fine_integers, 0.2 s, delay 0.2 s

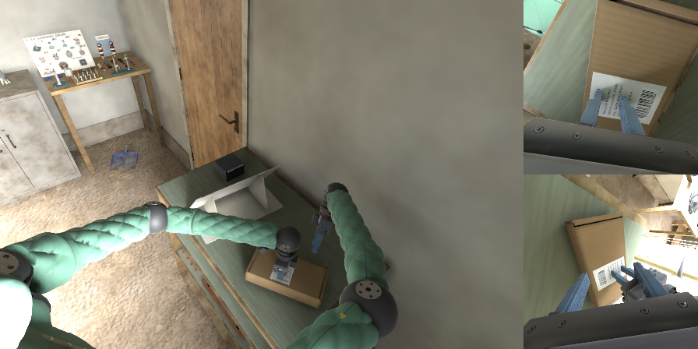R 876 -33 191, -58 -14 -81, -71 -41 58, 74. L 754 10 91, -3 -1 -100, 92 40 -3, 30. Base. Camera 256 -317 1135, 54 50 -68, 71 -71 4
87620,-3251,19138,22381,-13765,-6096,7364,75407,1022,9100,-17154,-26093,433,2979,0,0,0

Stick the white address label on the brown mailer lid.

89952,-8466,22438,23624,-13952,-6621,7964,75816,1142,9822,-17159,-26090,491,3005,0,0,-2
